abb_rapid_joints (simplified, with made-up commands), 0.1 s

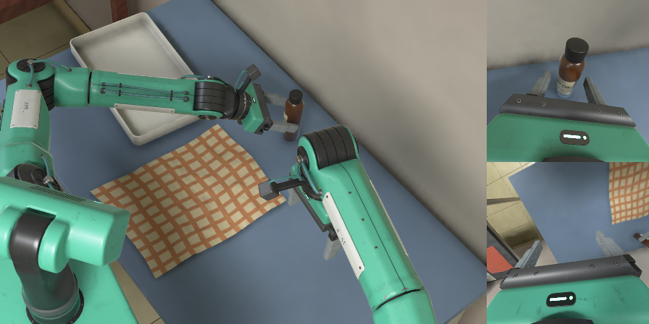R joints 111 18 -87 98 -69 96 -97, 501 12 325, 0 0 -100, 0 100 0, 110. L joints 39 66 -51 100 42 -26 32, 705 409 78, 86 -22 -46, -26 -97 -1, 67. Torso joints 637. Camera 9 -555 1503, 31 50 -81, 88 -47 4
T_ROB_R: MoveAbsJ [111.2,17.5,-86.8,98.5,-68.6,96.3,-97.3], v10, fine, tool0;
T_ROB_R: g_MoveTo 110.0;
T_ROB_L: MoveAbsJ [39.0,66.4,-50.6,100.4,41.6,-25.6,32.2], v10, fine, tool0;
T_ROB_L: g_MoveTo 67.3;
Set_torso [636.7];

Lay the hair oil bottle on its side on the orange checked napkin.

T_ROB_L: MoveAbsJ [39.2,66.4,-50.8,100.3,41.8,-25.7,32.1], v20, fine, tool0;
T_ROB_L: g_MoveTo 59.3;
